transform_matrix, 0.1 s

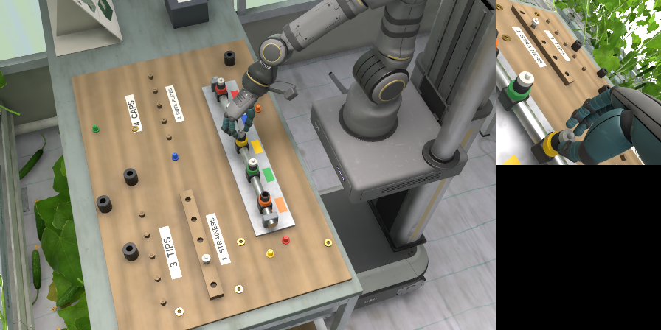R 396 -11 100, -1 4 -100, 97 25 0, 16, tips 13 23 105, 20 52 106, 6 52 105. Base. Camera 626 767 1135, -17 -54 -82, -95 30 0
matrix: -0.248 0.969 -0.013 0.396 0.968 0.248 0.040 -0.011 0.042 -0.003 -0.999 0.100; gripper: 0.016; thumb: 0.013 0.023 0.105; index: 0.020 0.052 0.106; middle: 0.006 0.052 0.105
base: 0.000 0.000 0.000

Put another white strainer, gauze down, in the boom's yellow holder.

matrix: -0.247 0.969 -0.013 0.399 0.968 0.248 0.040 -0.006 0.042 -0.002 -0.999 0.121; gripper: 0.031; thumb: 0.013 0.015 0.104; index: 0.020 0.062 0.105; middle: 0.006 0.062 0.105
